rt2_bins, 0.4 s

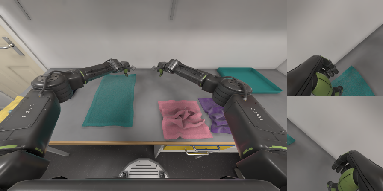R 742 -127 887, 29 5 -95, 95 13 30, 31, tips 15 24 124, 21 70 125, 4 70 125, -13 70 122, -28 72 109. L 744 128 889, 30 -5 -95, -95 12 -30, 32, tips 15 -23 125, 21 -70 125, 4 -70 125, -12 -70 121, -27 -72 109. Base. Head 0 49. Camera 103 0 1346, 66 0 -75, 0 -100 0

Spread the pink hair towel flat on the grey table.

0 128 128 128 129 128 128 172 128 128 128 128 128 128 128 128 128 128 128 128 128 128 128 128 128 128 128 128 128 171 128 128 128 128 128 128 128 128 128 128 128 128 128 128 128 98 41 128 128 128
